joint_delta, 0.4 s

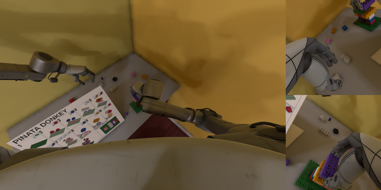R joints 23 22 -60 130 8 -89 41, 439 10 134, 0 0 -100, 82 57 0, 58, tips 13 14 134, 26 88 136, 7 88 135, -11 46 61. L joints 79 79 -120 99 -19 21 88, 557 329 169, 0 0 -100, -44 90 0, 42, tips 14 -22 134, 26 -80 135, 7 -80 135, -11 -43 71. Torso joints 791. Base. Camera 122 -3 712, 49 -4 -87, -7 -100 0

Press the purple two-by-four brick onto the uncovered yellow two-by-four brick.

R490505499490495523497485t501526495i499488499m500487497r500500500 L500500500500500500500501t500500500i500500500m500500500r500500500 B500500500
